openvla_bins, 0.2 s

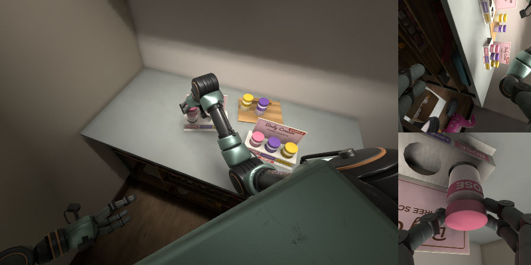R -32 -116 778, -22 15 96, -90 36 -26, 42, tips 0 -29 145, 12 29 146, -12 30 146. L -214 228 507, 69 -17 70, 40 -71 -57, 100, tips 0 59 145, 12 -58 147, -12 -58 147. Base. Camera 1464, 0 -59 -81

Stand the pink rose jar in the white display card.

129 132 133 128 128 128 54 128 128 128 128 128 128 128 128 128 128 128 128 128 128 128 202 128 128 128 128 128 128 128 128 128 128 128 128
